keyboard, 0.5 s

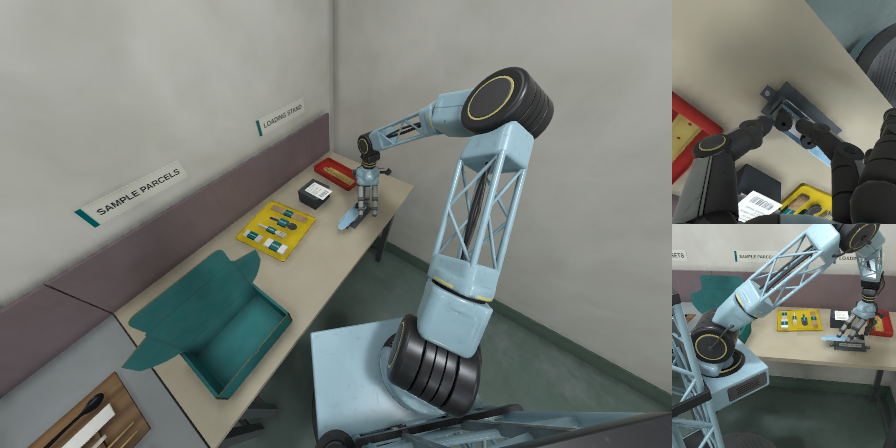R 133 733 775, -1 100 1, 3 1 -100, 31, tips 0 -28 176, 30 125 157, 0 26 178, -30 124 157. Camera 819, 0 77 64, 100 0 0

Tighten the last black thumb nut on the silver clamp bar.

> f2 q15 x1
